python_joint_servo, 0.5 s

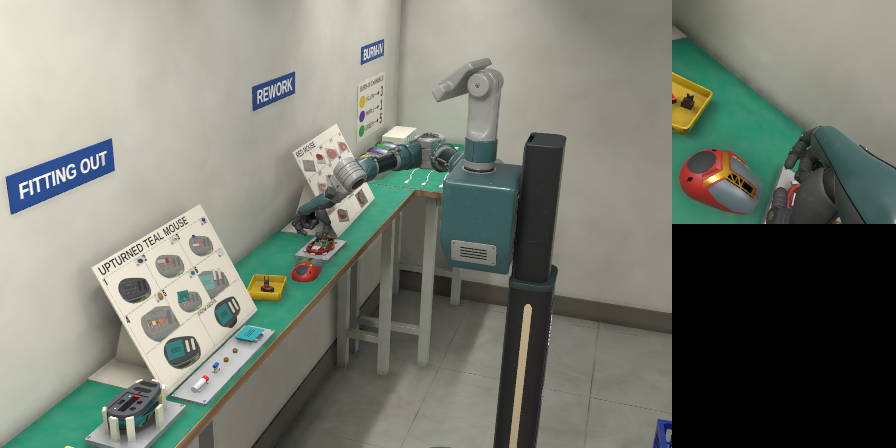R joints 86 56 -90 121 51 -74 71, 527 -141 868, 0 0 -100, 100 0 0, 13, tips 17 27 106, 17 67 108, 6 44 74, -10 40 66, -21 40 59. Torso joints 589. Base. Camera -219 1731 1656, 32 -88 -35, -94 -34 1
arm.servo_j([1.499, 0.972, -1.569, 2.112, 0.893, -1.296, 1.241])
arm.gripper.move(0.013)
arm.move_thumb(0.017, 0.027, 0.106)
arm.move_index(0.017, 0.067, 0.108)
arm.move_middle(0.006, 0.044, 0.074)
arm.move_ring(-0.010, 0.040, 0.066)
arm.move_little(-0.021, 0.040, 0.059)
torso.move(0.589)
base.move(0.000, 0.000, 0.000)

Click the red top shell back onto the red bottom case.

arm.servo_j([1.500, 0.865, -1.564, 2.132, 0.873, -1.378, 1.338])
arm.move_thumb(0.018, 0.027, 0.106)
arm.move_index(0.017, 0.067, 0.107)
torso.move(0.590)
